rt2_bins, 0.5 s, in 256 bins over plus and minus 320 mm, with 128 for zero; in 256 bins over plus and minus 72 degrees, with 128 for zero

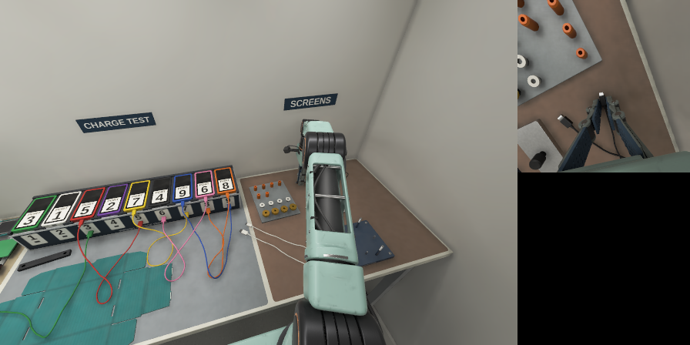R 659 -262 20, 0 0 -100, 98 -17 0, 14. Base. Camera 1 115 698, 73 -19 -65, -25 -97 0

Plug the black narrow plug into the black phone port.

0 128 128 128 128 128 128 254 128 128 128
